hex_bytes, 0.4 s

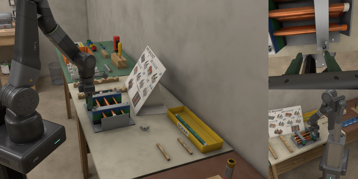R -213 615 1061, 1 100 0, 37 -1 -93, 53. Base. Camera 724, 1 45 89, 100 -2 0

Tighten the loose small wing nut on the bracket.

98672D7FE80A7FD80086E800800800
